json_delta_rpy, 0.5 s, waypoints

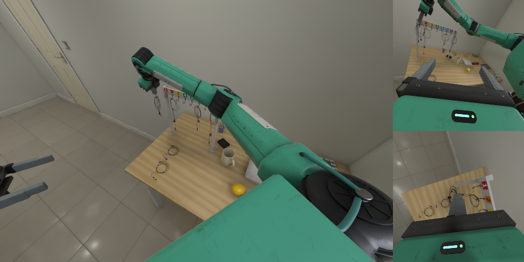R 833 -159 435, 43 -13 -89, 38 -87 31, 0. L 474 231 465, 13 -98 -15, -97 -16 18, 110. Base. Head -29 44. Camera 128 -37 782, 63 -35 -69, -48 -88 0

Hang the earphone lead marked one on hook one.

{"right": {"position": {"x": 28.4, "y": -26.7, "z": 0.7}, "rotation": {"roll": -1.1, "pitch": 0.2, "yaw": 3.5}}, "left": {"position": {"x": -0.1, "y": -1.2, "z": 0.3}, "rotation": {"roll": 0.1, "pitch": 0.1, "yaw": 0.0}}, "base": {"forward": 0.0, "left": -0.1, "turn_left": 0.0}}
